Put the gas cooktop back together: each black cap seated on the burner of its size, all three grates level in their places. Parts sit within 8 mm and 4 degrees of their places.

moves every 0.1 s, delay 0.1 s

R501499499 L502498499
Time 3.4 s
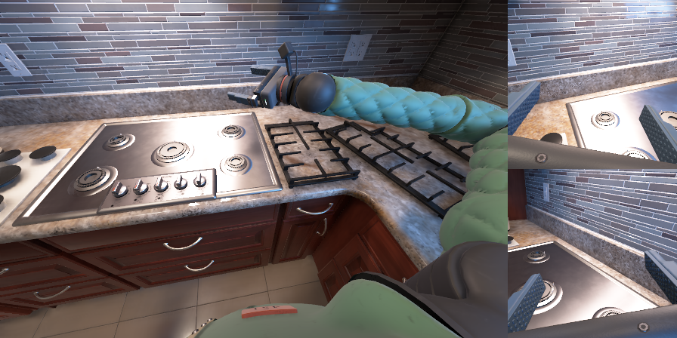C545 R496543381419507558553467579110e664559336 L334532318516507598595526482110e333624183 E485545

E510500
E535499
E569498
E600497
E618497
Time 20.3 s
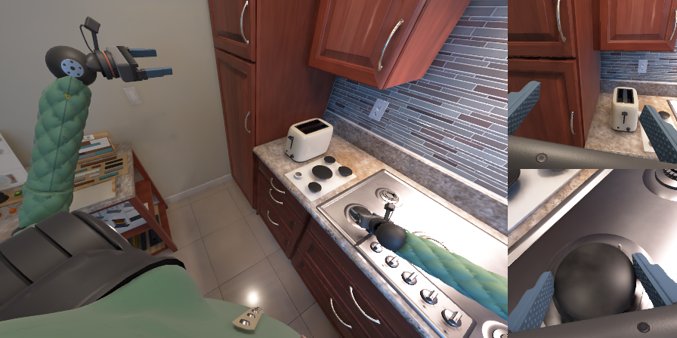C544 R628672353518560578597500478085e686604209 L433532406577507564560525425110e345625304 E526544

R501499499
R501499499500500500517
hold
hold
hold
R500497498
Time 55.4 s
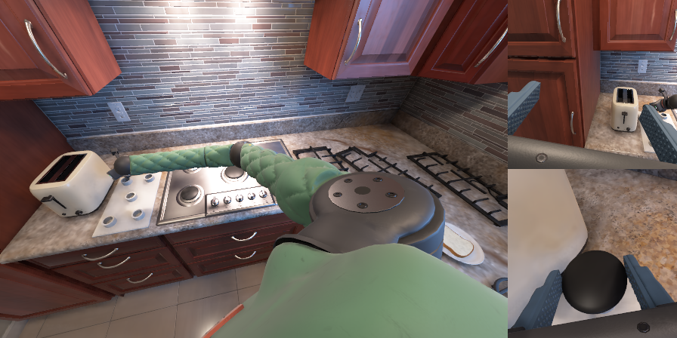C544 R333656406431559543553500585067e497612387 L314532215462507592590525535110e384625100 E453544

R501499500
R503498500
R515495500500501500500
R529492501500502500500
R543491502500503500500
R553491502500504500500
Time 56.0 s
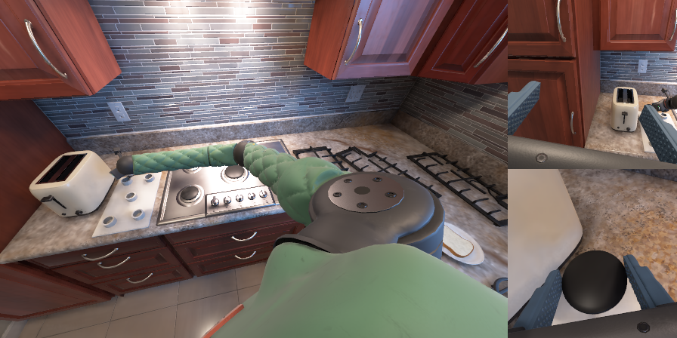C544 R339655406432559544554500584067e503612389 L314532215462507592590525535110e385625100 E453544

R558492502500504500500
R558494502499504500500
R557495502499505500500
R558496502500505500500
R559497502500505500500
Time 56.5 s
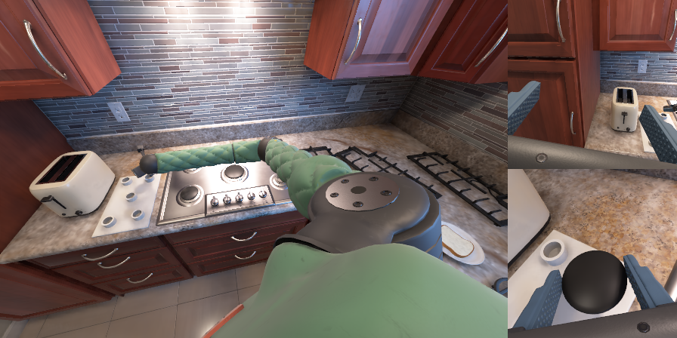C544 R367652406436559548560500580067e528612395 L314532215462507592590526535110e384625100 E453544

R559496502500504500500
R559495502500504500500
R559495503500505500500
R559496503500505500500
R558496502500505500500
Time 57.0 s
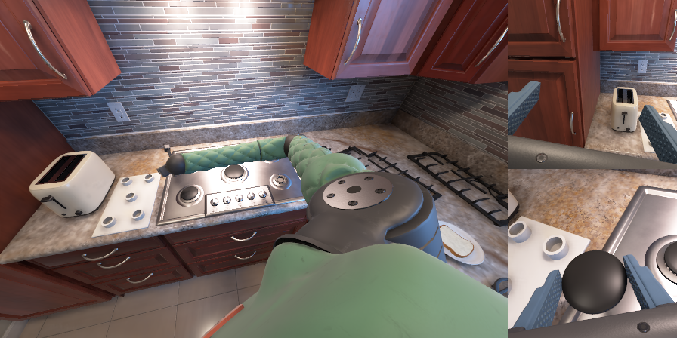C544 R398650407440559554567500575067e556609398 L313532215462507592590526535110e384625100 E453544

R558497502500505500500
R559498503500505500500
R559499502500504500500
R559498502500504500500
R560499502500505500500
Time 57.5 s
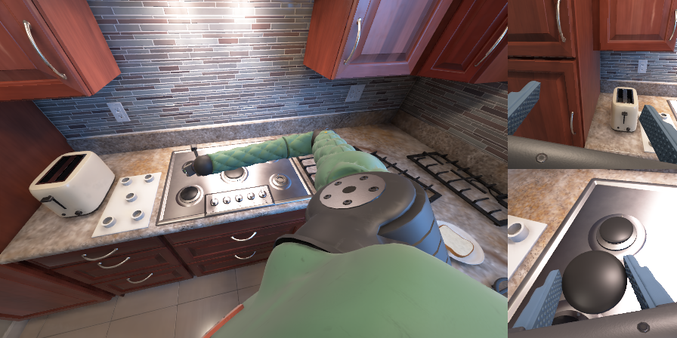C544 R428649407445559559573500569067e582601395 L313532215462507592590526535110e383625100 E453544

R559499502500505500500
R558500502500505500500
R558501503500505500500
R557502502500504500500
R559501502500504500500
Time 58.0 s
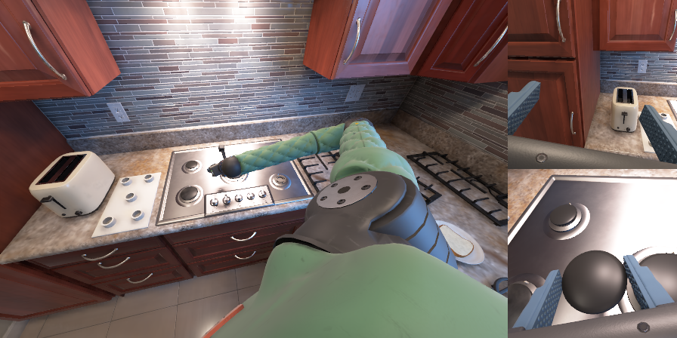C544 R459650408450559563578500562067e608587389 L313532215462507592590526535110e383625100 E453544

R560501501500505500500
R559502501500505500500
R557502501500504500500
R557502502500504500500
R557502501500505500500
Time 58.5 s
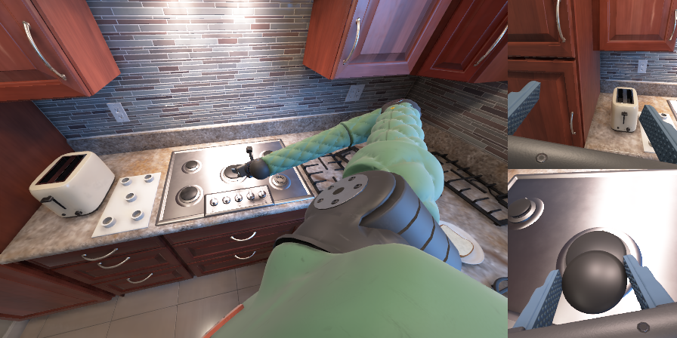C544 R490651409455559567583500555067e628565379 L312532215462507592590526535110e382625100 E453544

R558502501500505499500
R559502501500504499500
R557503501500504500500
R556509501500505500500
R552516501500505500500e509480488
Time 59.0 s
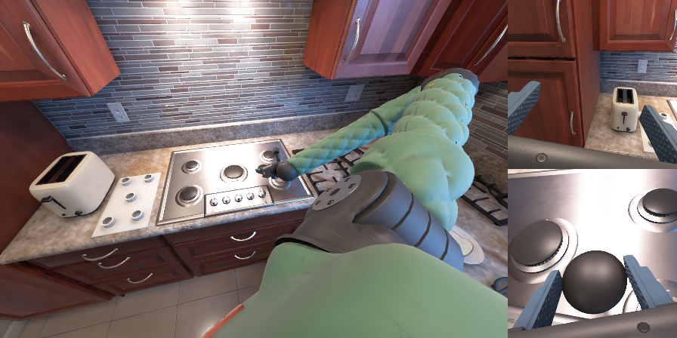C544 R520653410461559570587500549067e640541368 L312532215462507592590526535110e382625100 E453544

R544522500500504500500e507493492
R533524501
R518523500500501500500
R507520500
R501516498
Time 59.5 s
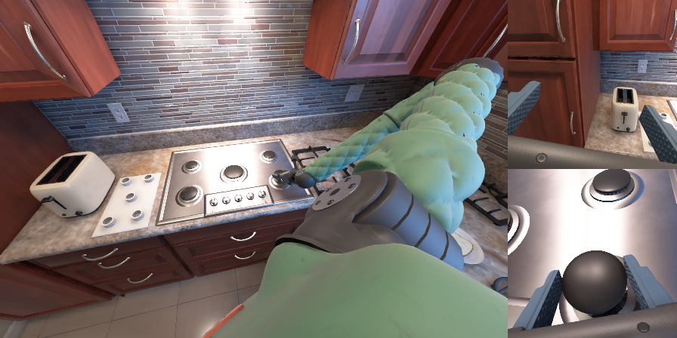C544 R540665411464559572590500544067e642537365 L312532215462507592590526535110e382625100 E453544

R501512499
R501509498
R501506498
R501503499
hold
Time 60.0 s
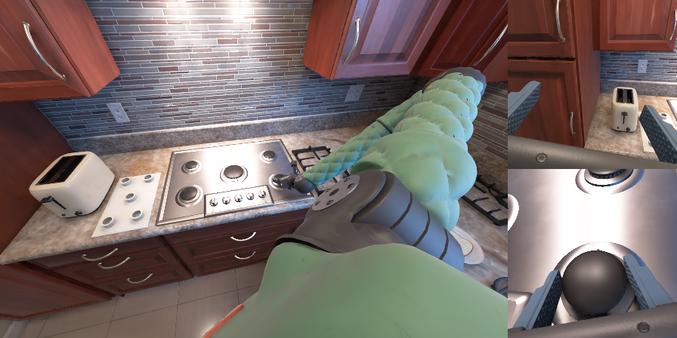C544 R540672410465559572590500544067e640543368 L312532215462507592590526535110e382625100 E453544

hold
hold
E491500
E467500
E435500
E411500
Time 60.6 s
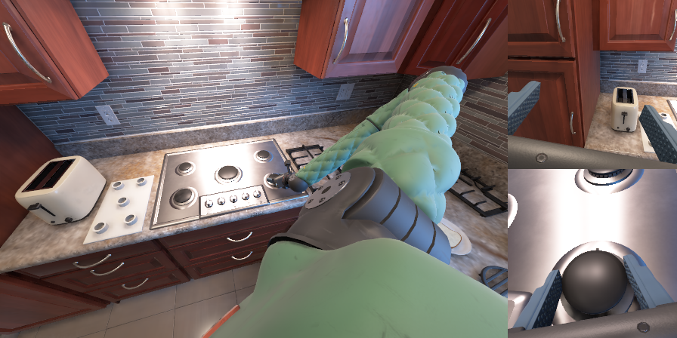C544 R527672412460559570587500550067e630543377 L314532202456507589587526541110e391625092 E449544

E405500
E422500
hold
hold
hold
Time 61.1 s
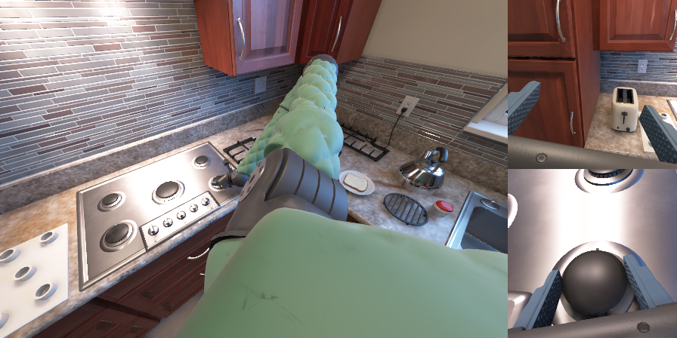C544 R454672407436559549561500580067e562543415 L339532130424507565565526572110e453625059 E426544

hold
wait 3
R500499499500500500517
hold
R501499500
hold
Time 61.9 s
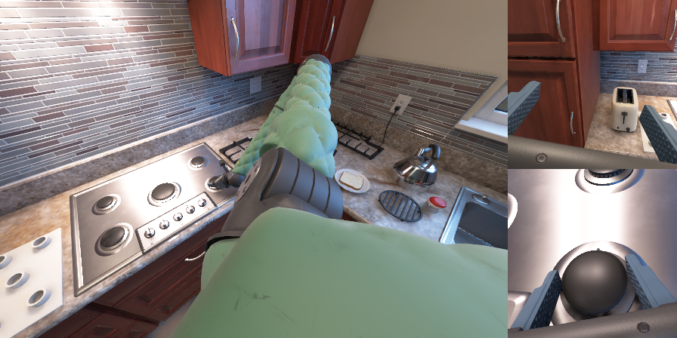C544 R451672406435559548560500580082e559543416 L340532128424507564564526573110e455625058 E426544

R502494499500500500497
R505483499500501500500
R512471502500503500465
R522464510500507500500
R532464518499511499471
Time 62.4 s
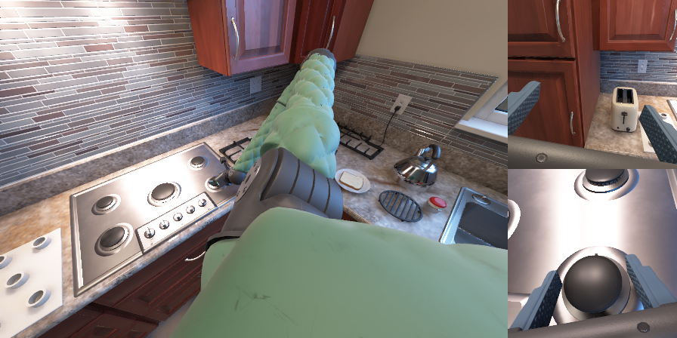C544 R454666407436559549561500579061e562537414 L340532128424507564564526573110e456625058 E426544

R541470526499515499500
R546479530498517499500
R550488533498518499500e515472485
R551493533499519499500e515479487
R552496533499520499500e513483488
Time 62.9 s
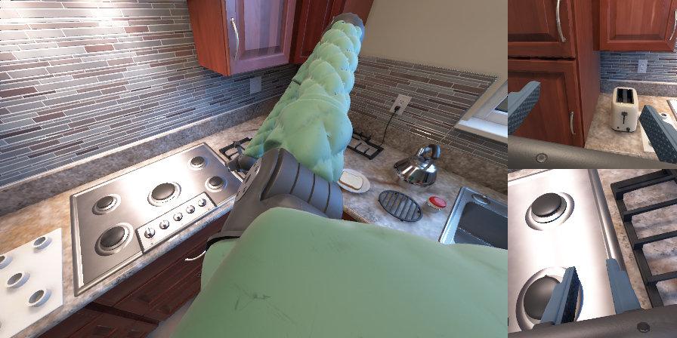C544 R475653421453562563580501560032e572516405 L340532128424507564564526573110e455625059 E426544

R552496533498520499500
R553496533498519499500
R554496533498519499500
R553498531498520499500
R553498532498520499500
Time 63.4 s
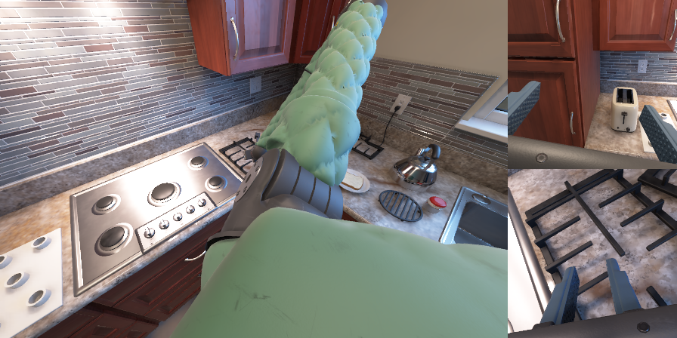C544 R503651438478565573596501528032e577506398 L340532128424507564564526573110e455624058 E426544

R552500531498519499500e504493494
R553501531498520499500e504494495
R552502530498520500500e501496498
R553502530498520500500e499496499
R553503530498519500500
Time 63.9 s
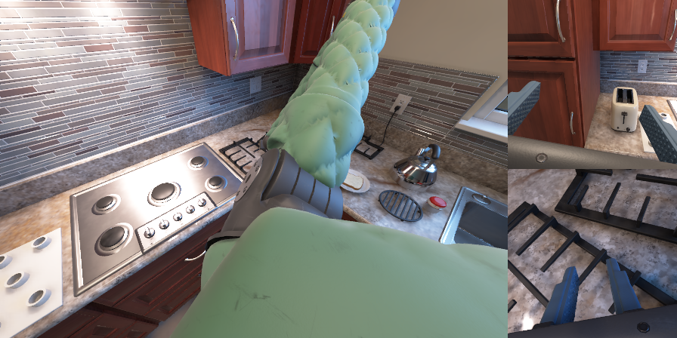C544 R531652455505568573600501492032e579502395 L340532128424507564564526573110e455624058 E426544

R551504529498519500500
R552505529498519500500
R550509528498519500500e493508508
R547514526498518500500e493515511
R542517523499516500500
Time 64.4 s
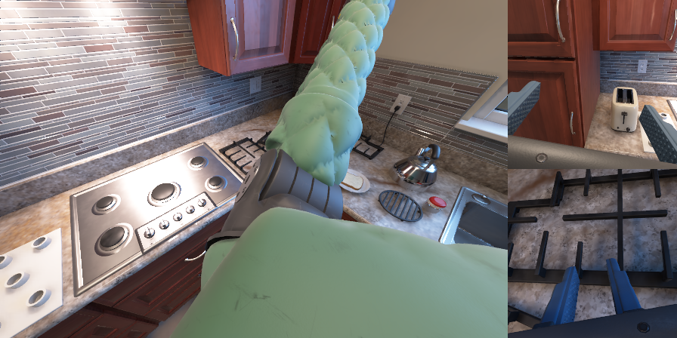C544 R558655471530571564591501458032e577502397 L340532128424507564564526573110e455624058 E426544

R531516517499512500500
R519511509499507500500
R508504503500503500500
hold
hold
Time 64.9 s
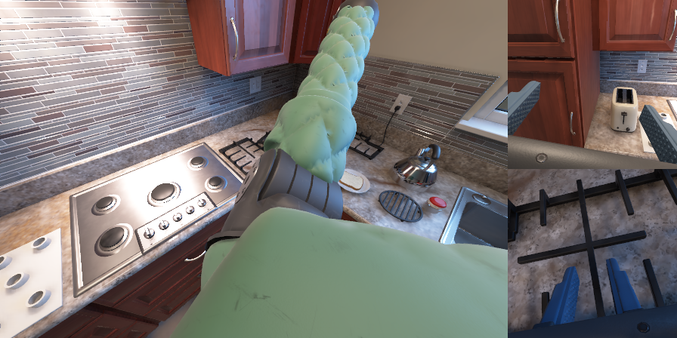C544 R572663479541572556581500441032e574509401 L340532128424507564564526573110e455625058 E426544

hold
hold
hold
R500499499
R500499498
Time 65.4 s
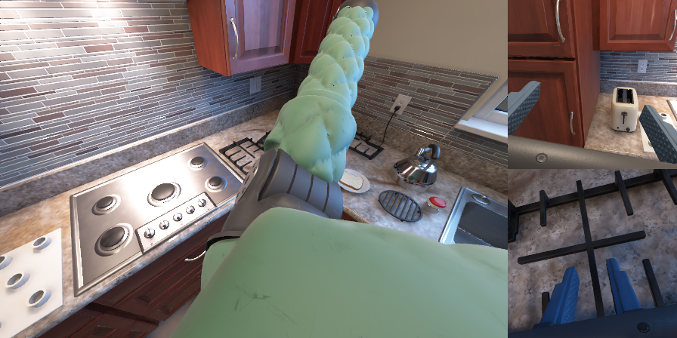C544 R572663479541572556581500441032e574509401 L340532128424507564564526573110e455625058 E426544

hold
hold
R503506503
R506514508500501500500
R507519509
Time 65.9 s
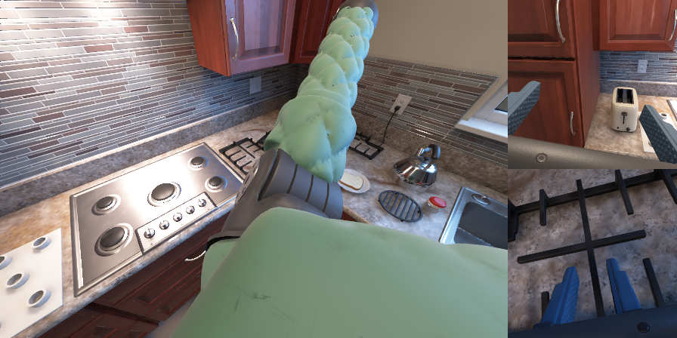C544 R573664479541572556581500441032e573510402 L340532128424507564564526573110e455625058 E426544

R507519507
R507515507
R506508507
R506502506
R506499505
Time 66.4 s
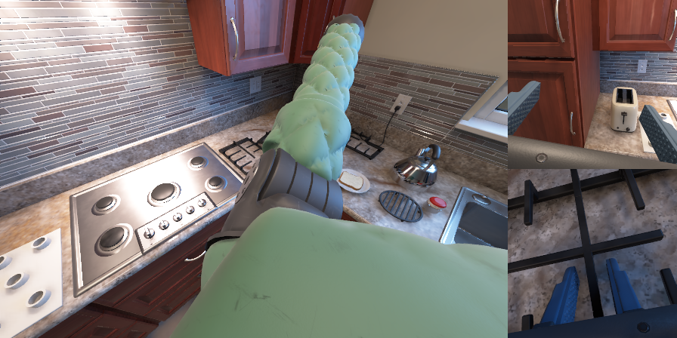C544 R576673484541572556580500441032e571518406 L340532128424507564564526573110e455625058 E426544

R504498503
hold
hold
R501499499500500500469
hold
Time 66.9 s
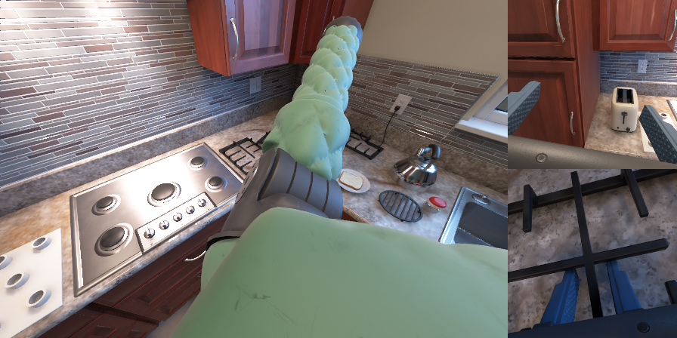C544 R577673486541572556581500441032e570519406 L340532128424507564564526573110e455625058 E426544

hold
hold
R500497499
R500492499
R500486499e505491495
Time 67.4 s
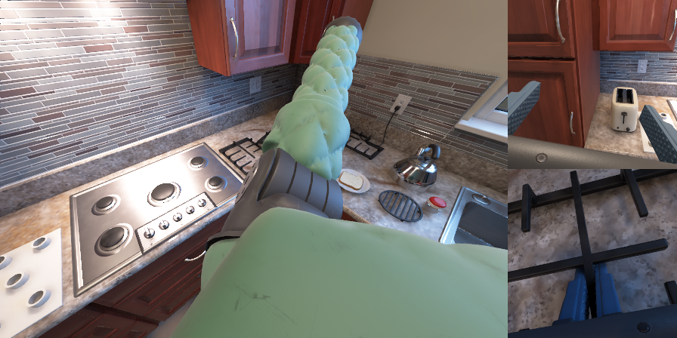C544 R577674486541572556581500441008e570519406 L340532128424507564564526573110e455625058 E426544

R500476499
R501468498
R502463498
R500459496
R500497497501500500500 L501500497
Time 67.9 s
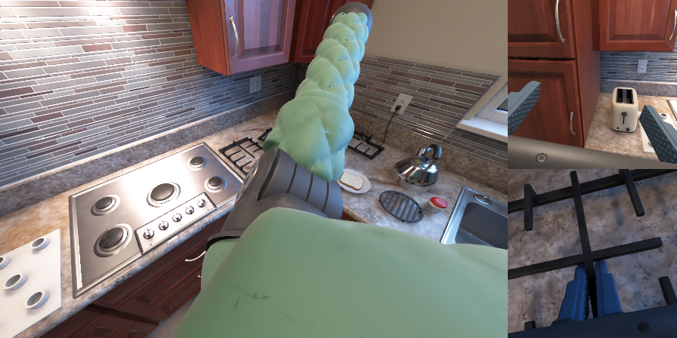C544 R577666485541573555581500441011e572512402 L339532126424507564564526573110e455625057 E426544

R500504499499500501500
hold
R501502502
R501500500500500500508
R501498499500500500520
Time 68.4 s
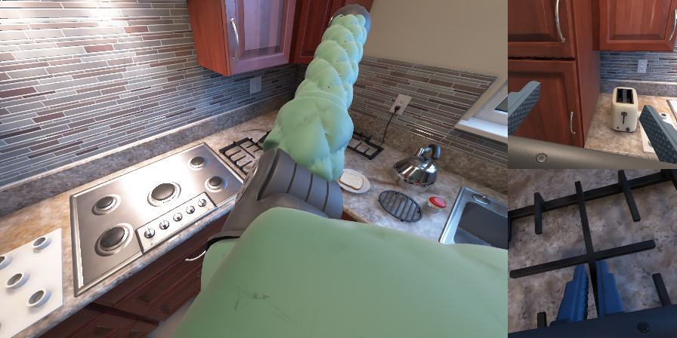C544 R577667486541573555580500441011e572513404 L340532128424507564564526573110e455624058 E426544

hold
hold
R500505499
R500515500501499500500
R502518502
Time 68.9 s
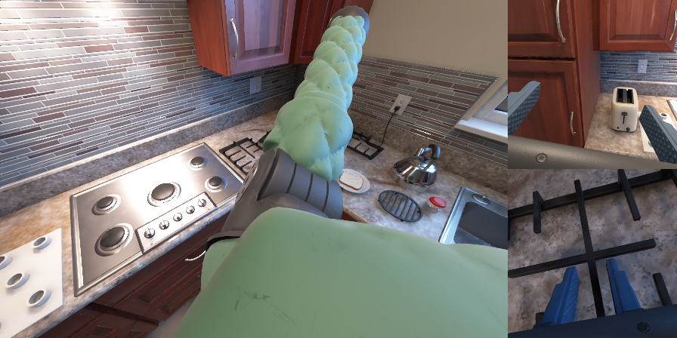C544 R577668486541573555581500441031e572514404 L340532128424507564564526573110e455625059 E426544

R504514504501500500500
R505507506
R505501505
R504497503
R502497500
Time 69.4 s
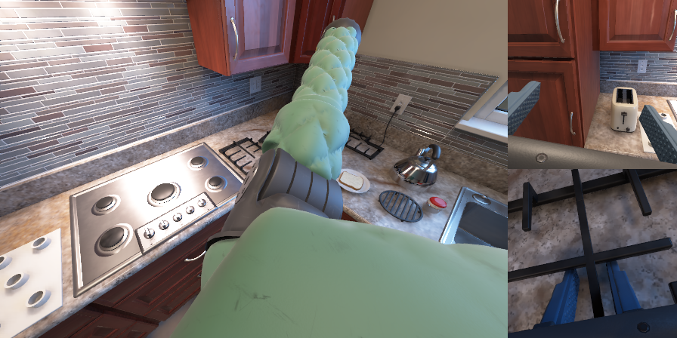C544 R579674489541572556581500441031e570520406 L340532127424507564564526573110e455625058 E426544

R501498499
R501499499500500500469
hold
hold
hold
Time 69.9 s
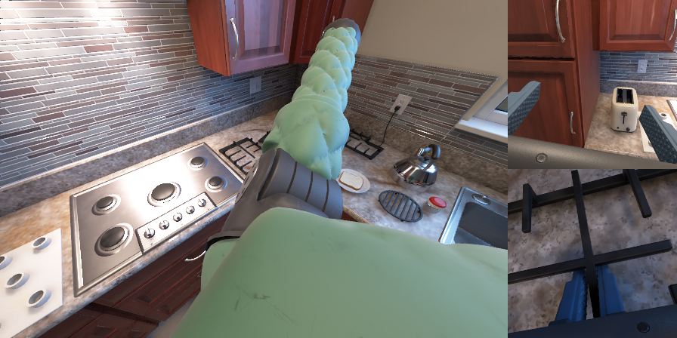C544 R579674489541572556581500441008e570520407 L340532128424507564564526573110e455625058 E426544

R500497500
R500493500
R500487500
R500478500
R500470499e507481491
R501463498
